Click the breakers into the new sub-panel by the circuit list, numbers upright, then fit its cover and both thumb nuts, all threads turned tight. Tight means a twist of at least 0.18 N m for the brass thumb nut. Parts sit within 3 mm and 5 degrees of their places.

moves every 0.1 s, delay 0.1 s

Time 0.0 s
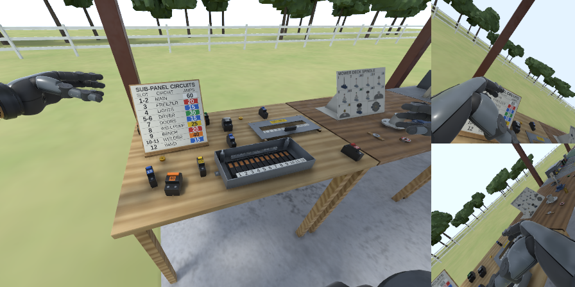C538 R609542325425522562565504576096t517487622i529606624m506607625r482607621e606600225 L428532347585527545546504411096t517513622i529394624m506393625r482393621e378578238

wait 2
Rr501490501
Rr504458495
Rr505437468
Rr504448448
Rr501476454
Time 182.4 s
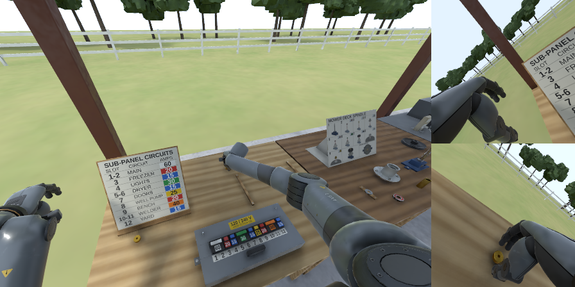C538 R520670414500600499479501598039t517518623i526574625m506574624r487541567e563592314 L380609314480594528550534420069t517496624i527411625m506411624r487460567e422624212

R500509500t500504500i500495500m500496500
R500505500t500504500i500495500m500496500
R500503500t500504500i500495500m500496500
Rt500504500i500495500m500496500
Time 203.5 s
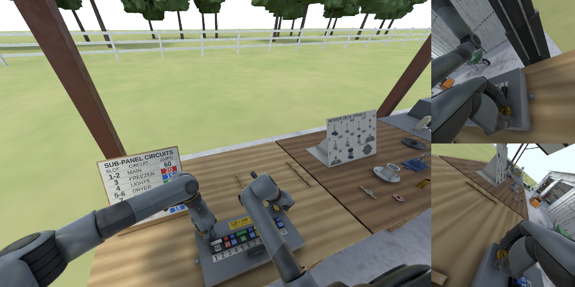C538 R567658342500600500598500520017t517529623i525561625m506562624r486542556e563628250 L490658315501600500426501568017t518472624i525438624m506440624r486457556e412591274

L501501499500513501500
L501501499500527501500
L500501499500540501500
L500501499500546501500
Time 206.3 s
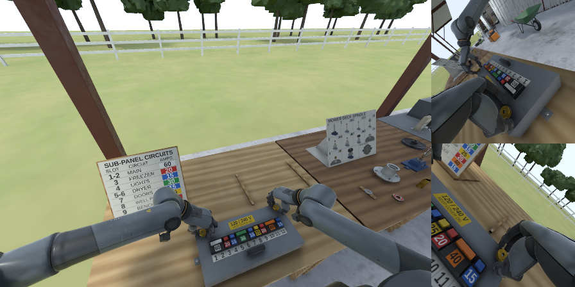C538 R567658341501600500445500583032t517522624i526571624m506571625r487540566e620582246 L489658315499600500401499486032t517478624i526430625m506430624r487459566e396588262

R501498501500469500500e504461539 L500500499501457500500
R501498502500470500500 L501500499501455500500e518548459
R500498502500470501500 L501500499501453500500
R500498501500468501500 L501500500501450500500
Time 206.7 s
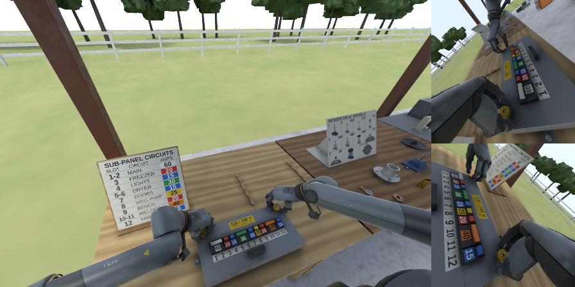C538 R568658340501600500413501549031t517523624i526571624m506571625r487540567e624566261 L490658315500600499428500431032t517478624i526430625m506430624r487459566e398603247

R500498501500466501500 L501500501501447501500e546539476
R500499501500461500500 L500500501500445501500
R500500501500456500500 L500500500500444500500
R500500501500452499500 L500501500500444500500e561520498
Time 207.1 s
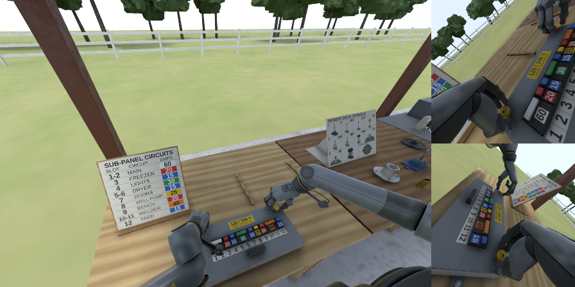C537 R567657341500600501400500491031t517523624i526571624m506571625r487540567e618577271 L490657315501600500507499400032t517478624i526430625m506430624r487459566e423623235

R500500501500450499500 L500501500500448501500
R500500501500449499500e479511536 L500500500500467502500
R500500501500448499500
R499499501500448499500e479505532
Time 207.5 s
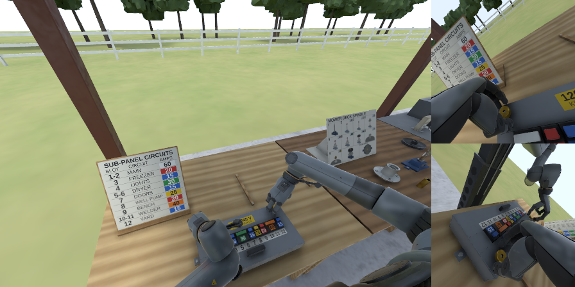C538 R567658341499600501433500426031t517523624i526571624m506571625r487540567e610582285 L489657315500600500562500421032t517478624i526430625m506430624r487459566e439626236

R499499501500452498500
R500499501500470498500
R500500500500489499500
R501500500
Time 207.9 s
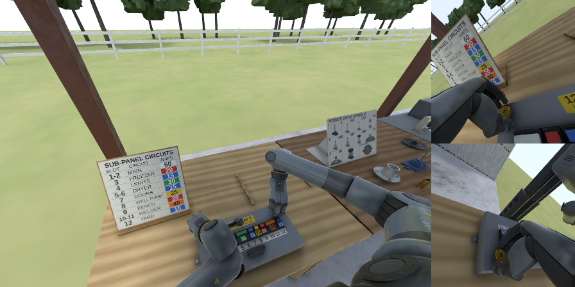C538 R568657341500600500482500402031t517523624i526571624m506571625r487540567e606583292 L490657315500600500562500421032t517478624i526430625m506430624r487459566e440626236

hold
hold
hold
Re499506498
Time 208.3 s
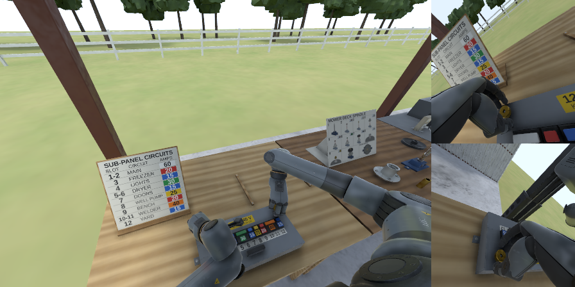C538 R567657341500600500483500401031t517523624i526571624m506571625r487540567e605583292 L490657315500600500562500421032t517478624i526430625m506430624r487459566e439626236

Re496517493
Re492525490
Re489528489
Re488527490 L500500499
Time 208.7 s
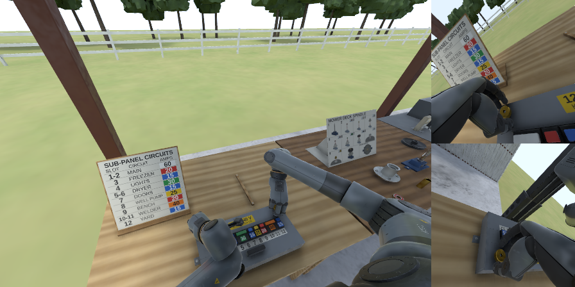C538 R567657341500600500483500402031t517523624i526571624m506571625r487540567e602592288 L490657315500600500562500421032t517478624i526430625m506430624r487459566e439626236

R500501500e491519493
Re496508497
hold
hold
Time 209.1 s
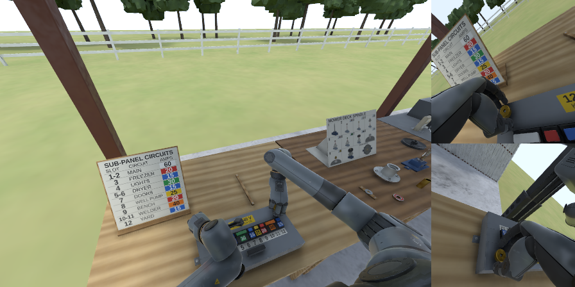C538 R567657341500600500483500402031t517523624i526571624m506571625r487540567e600597286 L490657315500600500562500421032t517478624i526430625m506430624r487459566e439626236

R500499500
R500499500
R500500500500501500500t500505500i500496500m500495500 Lt500495500i499506500m500505500
R500502501e501497501 L500502500500501500500
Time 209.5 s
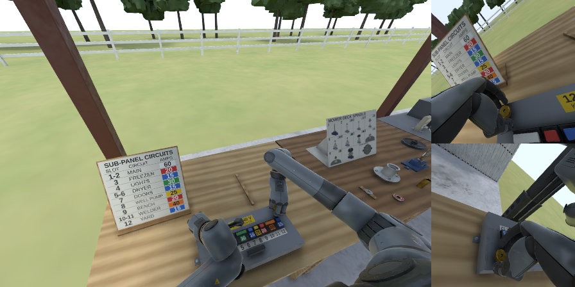C538 R568657341500600500482500402030t517523624i526570624m506570625r487540567e600597286 L490657315500600500562500421030t517477624i526431625m506430624r487459566e439626236

R501503501500504500500t500505500i500496500m500495500e504493502 L500502500500504500500t500495500i499506500m500505500
R501501500500508500500t500504500i500496500m500495500e507490501 L500501500500508500500t500496500i500504500m500505500
R500500499500520500500t500504500i500496500m500497500e514483498 L500500500500520499500t500496500i500501499m500505500
R500500499500538500500t500502500i500496500m500500499e521480490 L500500499500537500500t500498500m500499500
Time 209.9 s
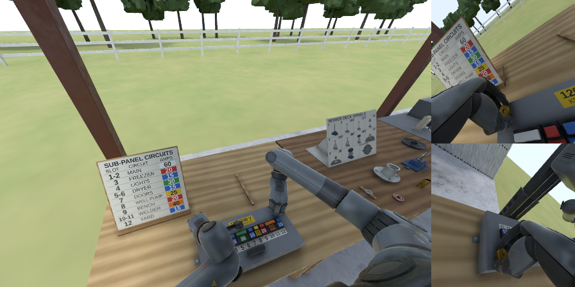C538 R568658341500600500467500406020t517528624i525565625m506564625r487540567e604593286 L490658315500600500549500413020t517472624i525435625m506436625r487459566e434626235

R500500499500551501500t501504499i500499500m500497499 L500500498500548500500t500494498i500506498m500502498
R499500499500555501500t502512497i500496499m500493498r500500498 L500500498500552500500t501486496i499510498m500506497r500500497e443478504
R499500499500555501500t503519494i499493497m500490496r500500497e517502458 L500500499500552500500t501481494i499513497m500510496
R499500499500555501500t502520493i499492497m500491496 L500500499500551499500r500500497
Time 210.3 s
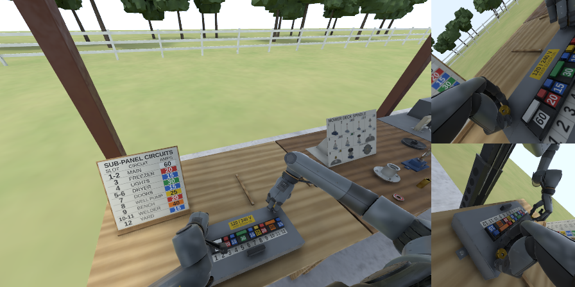C538 R568659341501600500410501456018t517529624i525564624m506563625r487541565e612590273 L490658315499600500477500403017t517470623i525436625m506436624r487459564e411617238

R499499499500554501500t502521493i499491497m500490496r500500497 L500499499499549499500r500500497
R499499499500553500500t502520494r500500497 L500499499499547499500t503482494r500500497
R499499499501550500500 L500500499500544499500r500500497
R499500499501547500500r500500497e502504457 L499500499500543499500i499510497r500500497
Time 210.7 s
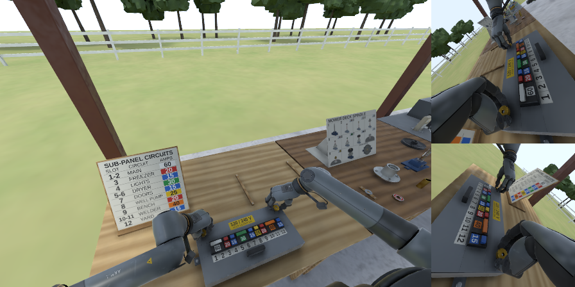C538 R568659341501600499405501532017t516530623i525564624m506563624r487541561e617589254 L490659315500600500419500441017t516471623i525437625m506437624r487459561e397600249

R499500499501545501500 L499500499500541500500
R499499500501544501500e486522462 L499500500499539500500r500499497
R499499500501545500500r500501497 L499500500499538500500
R499499500501546500500e460545466 L499500500499537500500
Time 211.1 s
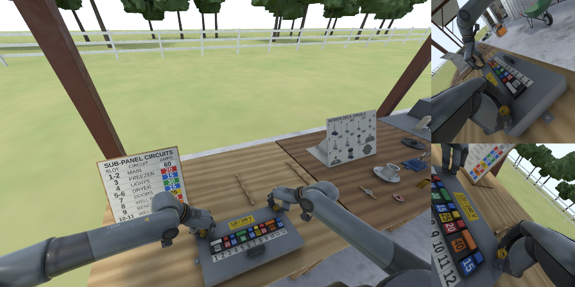C538 R567659341500600499439500579017t516530623i525564624m506563624r487541559e614594242 L489658315500600500401500489017t517470623i525437625m506437624r487459558e395587262

R499499500500548500500 L500500500499538500500m500508497r500499499
R499499500500551499500 L500500500499539501500
R499499501500554499500r500501499 L500500500500542501500
R499499501500554499500 L500501500500546500500
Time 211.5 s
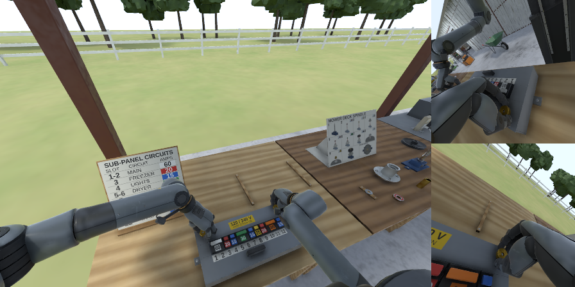C538 R567658341499600500517501599017t516530623i525564624m506563625r487542557e587618230 L489658315500600500415500552017t517470623i525437625m506437624r486458556e406582276

R499499501500554499500e445527517 L500501500500550500500
R499499501500554499500e466517529 L500500500500552501500
R499499501500542499500e484509528 L501500500500552501500
R499499500500521499500 L501501500500552501500
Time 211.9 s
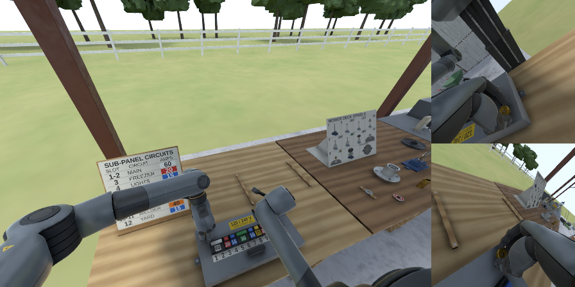C538 R567658341500600500575500566017t516530624i525564624m506563625r486542556e573625237 L489658315501600500464500593017t517470623i525437625m506437624r486458556e419581283

L501500500500541501500
Rt504520493 L501500500500520501500
hold
hold
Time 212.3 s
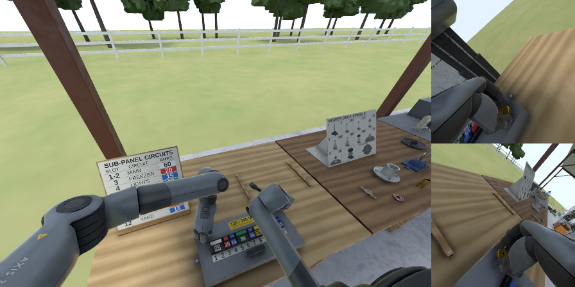C538 R567658341500600500582500558017t516530623i525564624m506563625r486542556e570626241 L488659316500600499511501599017t518471623i525437625m506437624r486458556e432580288

R500498500500499500500t502515495i499493498m500492497 L500499499501499500500t501486496i499508498m500505498
R500497500500497500500t501505499i500497499m500497499 L500499499501498500500t500495499i500503499m500502499
R500497500500494500500t500499500i500501500m500501500 L500499500500494500500t500501500i500499500m500499500
R500498500500488500500t500499500i500501500 L500499500500487500500t500501500i500499500m500499500
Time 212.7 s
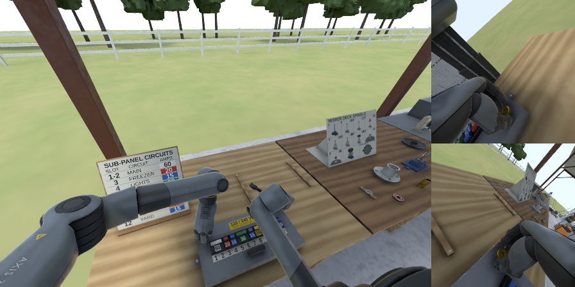C538 R567658341500600500579500562019t517529624i525565624m506564625r486542556e572626240 L489658315500600500506500600019t517472624i525436625m506436624r486458556e431580287

R500498500500473500500t499499500i500502500m500502500e529488486 L500499499500471500500t500502500i500498500m500499500e479502494
R500500499500459500500t500498500i500502500m500502500 L500500499500455500500t500502500i500498500m500498500
R500500499500451500500t500495500i501505500m500506500r500499502 L499500499500446500500t500505500i501493500m500495500r500501502
R501500499500449500500t500495499r500499505e557464488 L499500499500445499500t500505500m500495500r500501505e453506476
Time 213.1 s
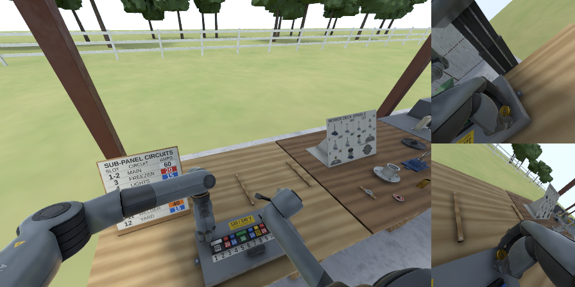C538 R567658341501600499545500589023t517526624i525567624m506566625r486542556e582621235 L489658315500600500459500591024t517474624i525434625m506434624r486458556e423581285

R500499498501449501500t500497500r500499505 L499500499500447499500t500503500i500497499r500501505
R501500499500449501500r500499505 L500500499500450499500r500501506
R501500500500453501500r500499505 L501500499500456499500r500501505
R501499500500458501500r500499505 L500500499500460499500r500501504
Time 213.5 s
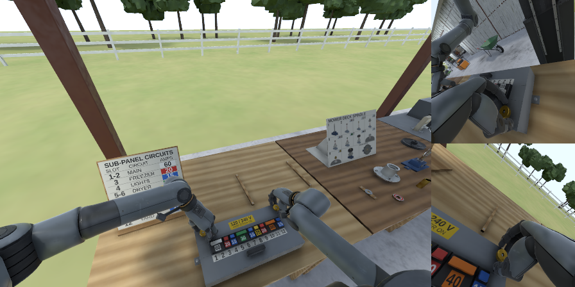C537 R567658341501600500464500593032t517522624i526571624m506571625r487541563e611597238 L489658315500600500405500530032t517478623i526430624m506430624r487460564e402583272

R501500500500462501500 L500500499500463500500r500500503
R501500500500464500500 L500500499501465500500
R501499500500466500500e513463536 L501500499501466499500
R502499501500467500500 L501500498500465499500
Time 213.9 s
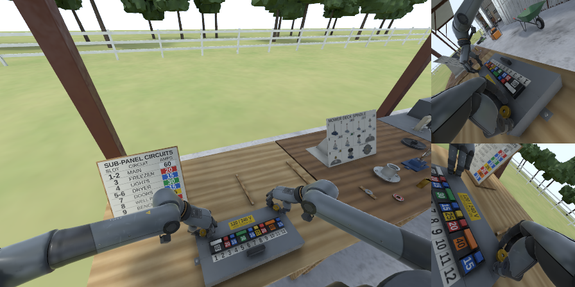C538 R567658341501600500421500561032t517523624i526571624m506571625r487540566e622577252 L489658315500600500403500477032t517478624i526430624m506430624r487460567e395586262

R501499501499467500500 L501500499500461500500
R501499500499466501500 L501500499501457500500
R501499500500463501500 L501500500501455500500
R500500500500460500500 L500500500501454500500
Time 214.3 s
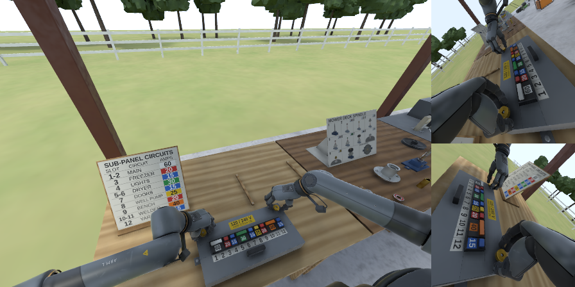C538 R568658341500600501401500513032t517523624i526571624m506571625r487540566e620578263 L490657314501600499434500425032t517478624i526430624m506430624r487460567e398603248

R500500500499455500500 L500500501501451501500
R501500501499451500500 L500501502500448501500
R501500502500449499500 L500501502500446501500e554533488
R500500501500449499500 L500501501500445501500
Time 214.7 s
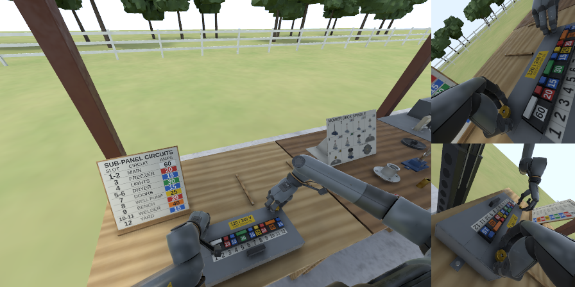C538 R568658341499600501416500446032t517523624i526571624m506571625r487540566e613584278 L490658315501600499503499400032t517478624i526430624m506430624r487460567e416619238

R500500501500449499500 L501500500500445501500
R500500500500452499500 L501500499500448501500e560513503
R501500500499469499500 L500500499500467501500
L500500499
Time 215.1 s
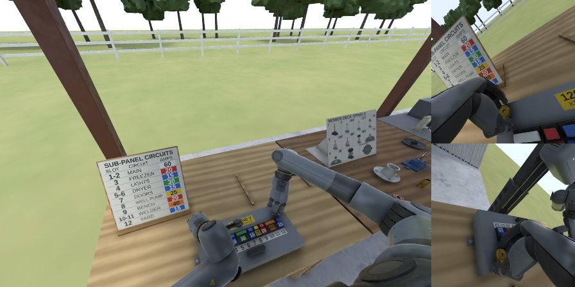C538 R568658341499600500465500406032t517523624i526571624m506571625r487540566e606586288 L490657315501600500565499424032t517478624i526429624m506430624r487460567e438626238

R499500500
L500500499500500501500
hold
Rt500504500i500498501m500496500 L500500500t500497500i500501500m500502500
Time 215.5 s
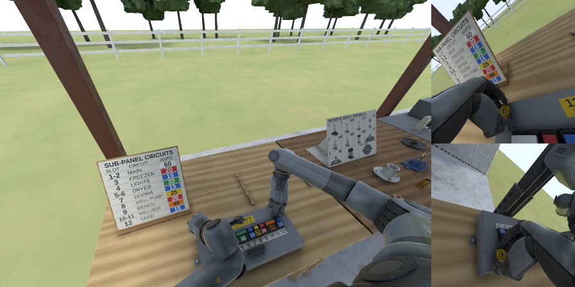C537 R568658341500600500466500406032t517523624i526571624m506571625r487540566e606586289 L490658315500600500567500425032t517478624i526429624m506430624r487460567e439626238

R501501500t500506500i500496501m500494500 L500501500499501500500t500495500i500503500m500504500
R500502500500502500500i500495500m500494500 L500501500500502500500m500504500
R500501500500506500500t500505500i499493500m500494500 L500501500500506500500t500496500i500503500m500505500
R500500499500513500500t500505500i499493500m500494500 L499500500500513500500t500496500i500503500m500505500
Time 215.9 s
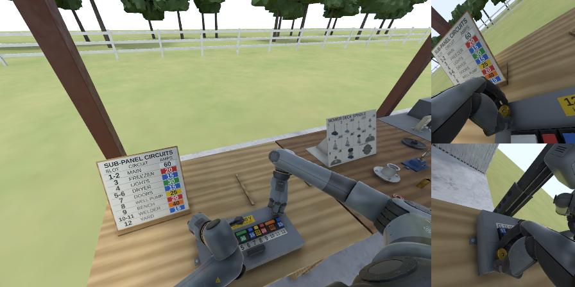C538 R568658341500600500463500407021t517528624i525566625m506565625r487540566e606586289 L490658315500600500563500423023t517473623i525432624m506434624r487460567e438625238

R500500499500529500500t500501499i500498499m500498499 L500500499500529500500i500503500m500499500
R500500499500545500500t501508497i500496498m500496497r500500499 L500500499500544500500t500501500i500503500e448488499
R500500499500553500500t502516495i500494497m500493496r500500497 L500500499500552500500i500503501
R500499500500555500500t503521494i499491497m500491496 L500500499500553500500t500493499i500502500m500505499r500500499
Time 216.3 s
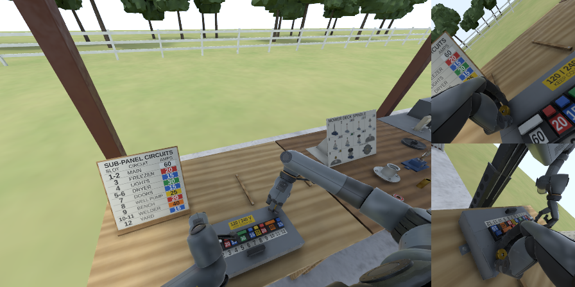C538 R568659341500600500424500436018t516529623i525564625m506564625r487540566e610586283 L490658315500600500521500402022t517472624i525435624m506433625r487460567e425623238

R500499499500554500500r500500497e522484461 L499499498500553499500t501485496i500504498m500509497r500500497e447468511
R500499499501551500500t503519494r500500497 L499499498500552499500t501480494i499508497m500511497
R499499499501545501500t503518494m500490496r500500497 L499499500500548499500m500511496r500500497
R499499500501539501500r500500497 L499499500500545499500m500512496r500500497
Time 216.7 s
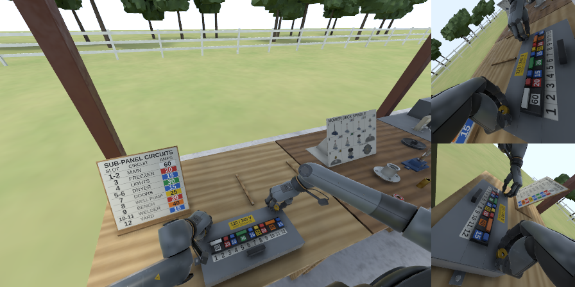C538 R568658341501600500400501508017t516530623i525564624m506563624r487540562e619580267 L490658314500600500446500416016t518469623i525437624m506434625r487459564e403610243

R500499500500534500500 L499499500500543500500r500500497
R500499500500531500500r500501497 L499499501499542500500r500500497
R499499500501530500500 L499499501499540500500r500500497
R499499500501530500500e499510476 L499500501499539500500
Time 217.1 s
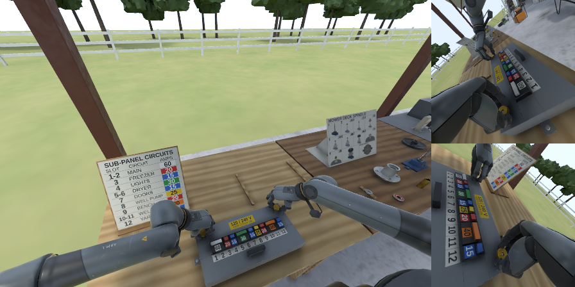C538 R568658341501600499416501555017t517530623i525564624m506563624r487541558e623574257 L489658314500600500406500465016t518469623i525437624m506435625r487459560e394591257

R499499499500531501500i499490497r500501499 L499500502499537500500r500499497
R499499500500533501500 L500500502499536500500
R499499500500537500500 L500500501500536500500
R499499500500542499500 L500500501500538500500t499482494r500499499
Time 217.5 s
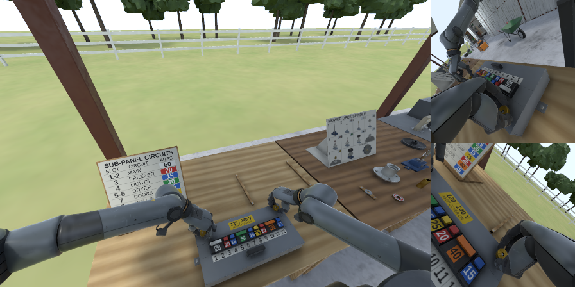C538 R567659341500600499458500591017t517530623i525564624m506563624r487542557e616590241 L488659315500600501403500525016t519469623i525437624m506436625r487458557e400579272

R499499500500547499500 L501500502499542500500
R499499501500551500500 L501500502499547501500
R499499501500553500500 L502500501500551501500
R499499501500550499500 L502500501500553501500e546496525
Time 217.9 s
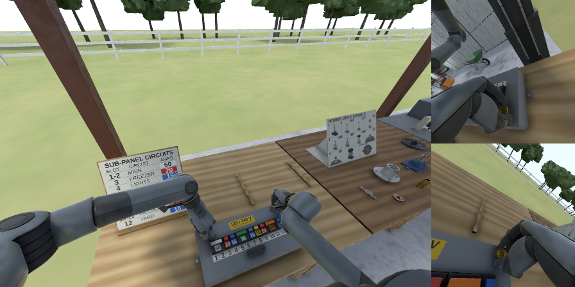C538 R567659341499600500529500596017t517530623i525564624m506563624r487542557e594614234 L488659315501600501440500580016t519469623i525437624m506435625r486458557e415580282

R499499501500532499500 L502500501499554501500
L503500501499550501500
L503500500500532501500
L503499499500512501500
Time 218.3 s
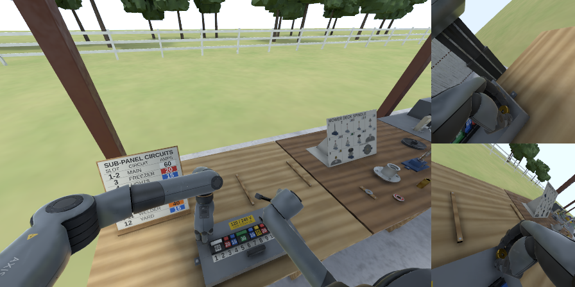C538 R567658341500600501555500584017t516529623i525563624m506563624r487542557e585620236 L488658316501600500502500600016t519469623i525437624m506435625r486458557e430578288

Lt498482494i500505498
hold
Rt502514496i499494498m500494498r500501499 Lt498487496i500504499m500508497
R500498500t501505499i500498499m500498499r500501500 Lt500496499i500501500m500503499
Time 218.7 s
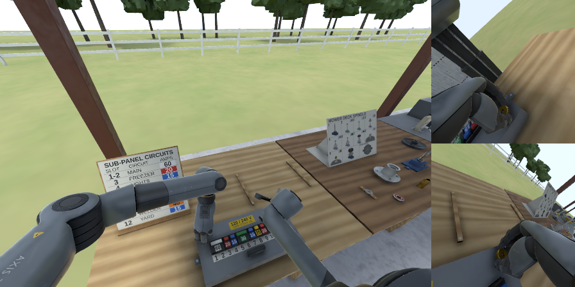C538 R567658341500600500555500584017t516529623i525563624m506563624r487542557e585620236 L488658316500600500504500600016t518469623i525437624m506435625r486458557e431578288

R500497500500498500500t500499500i500501500m500501500r500499500 L503498499500498500500t500501500i500499500m500499500
R500498500500494500500t500499500i500501500m500501500r500499501 L502498499500494500500t500501500i500499500m500499500
R500499499500487500500t500499500i500502500m500502500 L502499498500487500500t500502500i500499500m500498500e493499499
R500500499500471500500t500499500i500503500m500502500 L502499498500472500500t500502500i500498500m500498500
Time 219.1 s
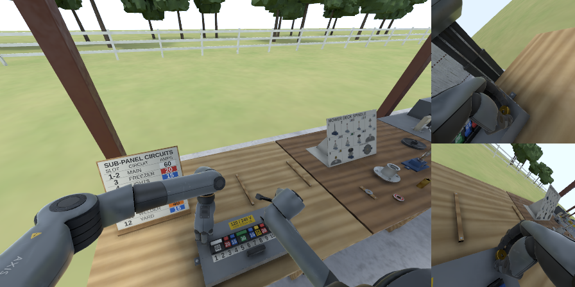C538 R567658341500600500546500589021t516527624i525565624m506565625r487542557e588618235 L489658316501600500494500600021t519472624i525435624m506433625r486458557e429578288

R501500499500455500500t500496500i500505500m500506500r500500501 L501499499500457500500t500505500i500495500m500496500r500501502
R501500498500448500500t500495500r500499505 L499500499500450500500t499505500i501494501r500501505e459505482
R500500498500448500500r500498506 L499500499500449500500t498504500i500497501r500502506
R500500499500453501500t501499500r500499506 L499500499499451499500i500499500r500501506
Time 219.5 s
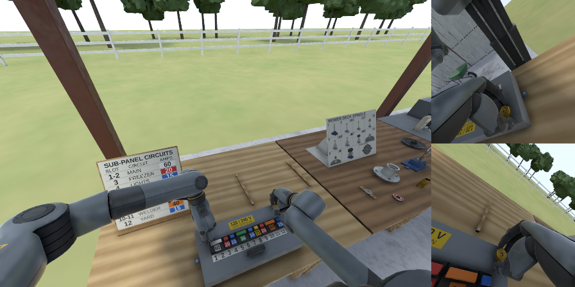C537 R567658341501600500477500597031t516523624i526570624m506570625r487540562e609600236 L489658315499600501432499573031t518477624i526429625m506430625r487459561e413580281

R501500500500459501500i500501500r500500504 L500500499499454499500t499500500r500501505e464499477
R501500500499464501500r500500503 L500500499500459499500
R501500500499467500500 L500500499500463500500r500500502
R501499501500469500500e508463537 L500500499500467500500
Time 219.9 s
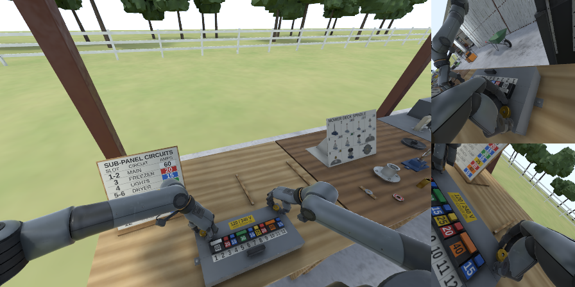C538 R567658341501600500428500570031t517523624i526571624m506571625r487540566e623575252 L489658315500600500402500519031t517477624i526430624m506429625r487460566e400579272

R502499501500469500500 L500500499501469499500r500500501
R501499500500469500500 L501499499501470499500
R500499500500469501500 L501499498500469499500
R500500500499466501500 L501500498500467500500
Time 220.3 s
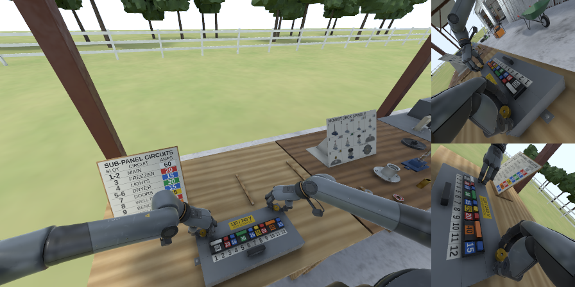C538 R568658341501600501407500536031t517523624i526571624m506571625r487540566e623571260 L489658315500600500402500479031t517477624i526430624m506429625r487460567e395580267

R500500500499462500500 L501501499500465500500
R500500500500456499500 L501500501500462500500
R501500500500451499500 L500500501500460500500
R501500501499448500500 L500500501501458500500
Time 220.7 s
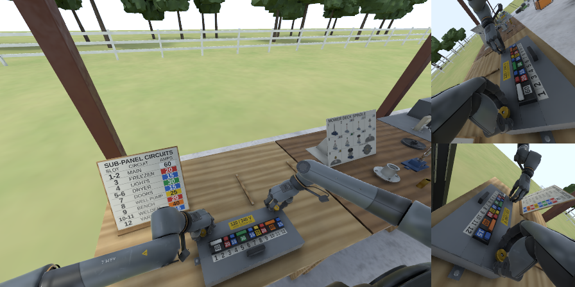C538 R568658341500600501405500468031t517523624i526571624m506571625r487540566e617580274 L490658314501600499432500427031t517477624i526430624m506429625r487460567e396599251

R501500501499447499500 L500501501501456501500
R500500501500446499500 L500501501500452501500
R500500501500446499500 L500501501500450500500
R500500500500446498500e483497529 L500501500500449500500e551530493
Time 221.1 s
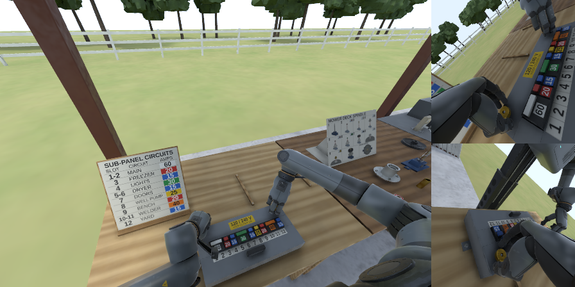C538 R568658341499600501448500414031t517523624i526571624m506571625r487540566e610584285 L490657315501600500485500401031t517477624i526430624m506429625r487460567e407613243

R500500500500449498500e488483528 L500501500500451501500
R501500501500468499500 L500500500499469501500
L500500499499489501500
hold
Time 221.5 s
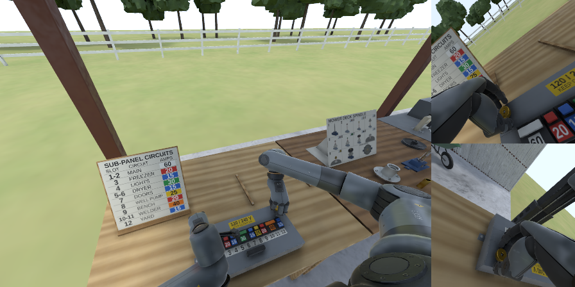C538 R568658341500600500505500400031t517523624i526571624m506571625r487540566e604581295 L490657315501600500539500408031t517477624i526430624m506429625r487460567e426622240

L500501499500500501500
hold
hold
Re499506498 L500500500
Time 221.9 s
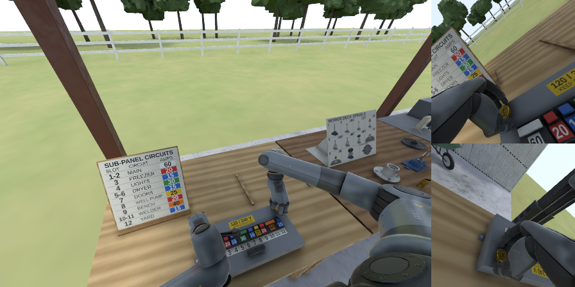C538 R568658341500600500504500400031t517523624i526571624m506571625r487540566e604581295 L490658315500600500539500408031t517477624i526430624m506429625r487460567e426622240

Re498516493
Re496522490
Re494524489
Re493522490
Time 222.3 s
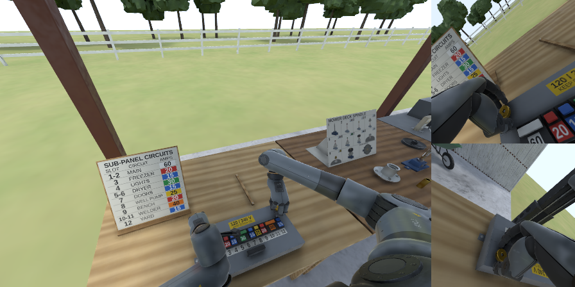C538 R568658342500600500504500400031t517523624i526571624m506571625r487540566e603589291 L490657315500600500539500408031t517477624i526430624m506429625r487460567e426622241

hold
hold
Rt500501500m500499500 Lt500499500m500501500
R500501500t500505500i500496500m500495500 L500501500500501500500t500494500i500504500m500506500
R500501500500502500500e501497501 L500502500500502500500
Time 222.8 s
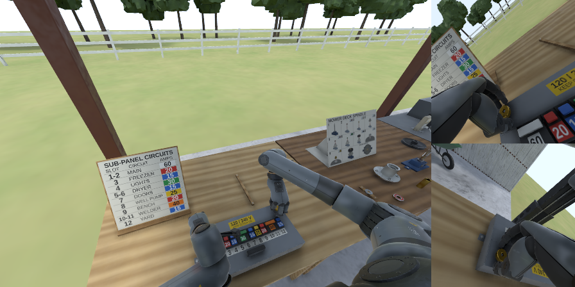C538 R568658341500600500504500400031t517523624i526571624m506571625r487540566e601592290 L490657315500600500539500408031t517477624i526430624m506430625r487460567e426622240

R500501500500506500500t500505500i500496500m500494500e504492502 L500501500500506500500t500495500i500504500m500506500
R500500500500512500500t500504500i500496500m500494500e507486503 L500500499500513500500t500495500i500504500m500501499
R500500499500528500500t500504500i500496500m500494500e513478500 L500500499500530500500t500501500i500504500
R500500499500544500500t500499500i500496500m500499499 L500500499500546500500t500499499i500499500m500502499
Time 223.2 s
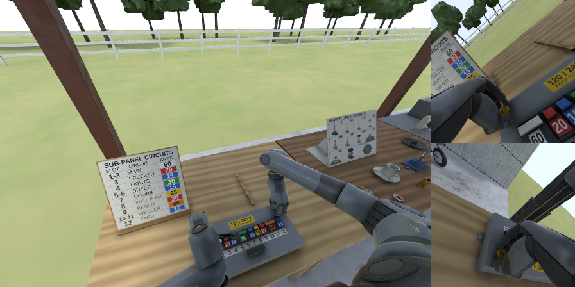C538 R568658341500600500495500400021t517528624i525566624m506565625r487540566e603589291 L490658315500600500530500405021t517471624i525434624m506435625r487460567e423621240

R501500499500551500500t501507498i500498499m500496498e519489481 L499500499500553500500t500493498i500502499m500507498r500500499e448468510
R500500499500552501500t502514495i500495498m500493496r500500497 L500500498500553500500t501484495i500506498m500509497r500500497
R500500500500552501500t502521493i499493497m500490496e520495467 L500499499500550499500t501480494i499509497m500511496
R501499499500552501500t502520494r500500497 L500499499499547499500r500500497
